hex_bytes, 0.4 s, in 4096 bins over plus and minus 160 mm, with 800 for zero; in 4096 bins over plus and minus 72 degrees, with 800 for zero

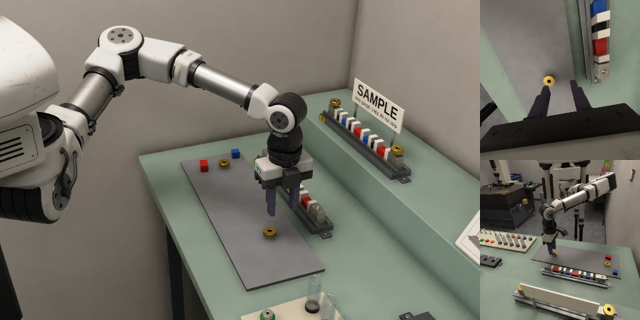R 97 673 916, 1 100 1, 93 -2 37, 40. Base. Camera 751, 1 52 85, 100 -1 0

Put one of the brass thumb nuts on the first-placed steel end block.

7FB6FD8A48057FE807A36800800800
